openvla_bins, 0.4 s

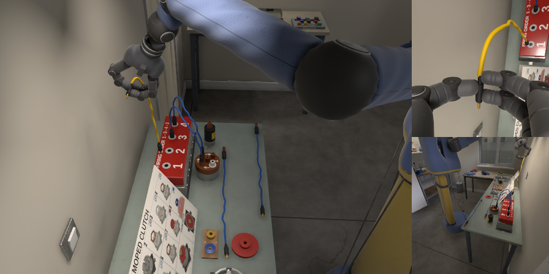R -227 -141 1049, -47 49 74, 87 39 30, 2, tips 0 -14 156, 15 10 160, -15 12 160. Base. Camera 1193, -1 -75 -66

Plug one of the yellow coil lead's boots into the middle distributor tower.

128 128 128 128 128 128 0 128 128 128 128 128 128 128 128 128 128 128 128
